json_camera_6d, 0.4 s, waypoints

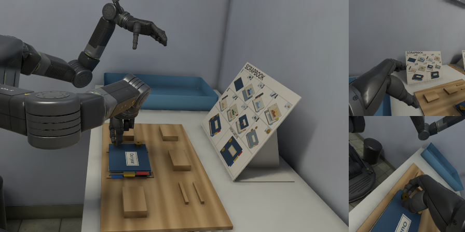R -174 78 1073, -9 93 35, -34 -36 87, 17, tips 15 32 124, 24 64 125, 6 64 125, -10 41 57, -22 41 51. L -95 -279 1341, 26 88 -39, -97 24 -10, 96, tips 15 12 123, 21 -106 124, 4 -106 125, -13 -107 122, -28 -104 102. Base. Camera 521, 10 -93 -36
{"right": {"position": [-0.174, 0.078, 1.073], "rotation": [-0.938, 0.039, -0.346, -0.336, -0.363, 0.869], "gripper": 0.017, "thumb": [0.015, 0.032, 0.124], "index": [0.024, 0.064, 0.125], "middle": [0.006, 0.064, 0.125], "ring": [-0.010, 0.041, 0.057], "little": [-0.022, 0.041, 0.051]}, "left": {"position": [-0.095, -0.279, 1.341], "rotation": [-0.003, -0.405, -0.915, -0.965, 0.241, -0.103], "gripper": 0.096, "thumb": [0.015, 0.012, 0.123], "index": [0.021, -0.106, 0.124], "middle": [0.004, -0.106, 0.125], "ring": [-0.013, -0.107, 0.122], "little": [-0.028, -0.104, 0.102]}, "base": [0.000, 0.000, 0.000]}

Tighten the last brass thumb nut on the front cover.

{"right": {"position": [-0.174, 0.078, 1.073], "rotation": [-0.951, -0.191, 0.245, 0.295, -0.313, 0.903], "gripper": 0.003, "thumb": [0.016, 0.040, 0.121], "index": [0.023, 0.059, 0.124], "middle": [0.006, 0.059, 0.123], "ring": [-0.010, 0.043, 0.055], "little": [-0.021, 0.041, 0.051]}, "left": {"position": [-0.095, -0.279, 1.341], "rotation": [-0.005, -0.404, -0.915, -0.965, 0.243, -0.103], "gripper": 0.096, "thumb": [0.015, 0.012, 0.123], "index": [0.021, -0.106, 0.124], "middle": [0.004, -0.106, 0.125], "ring": [-0.013, -0.107, 0.122], "little": [-0.028, -0.104, 0.102]}, "base": [0.000, 0.000, 0.000]}
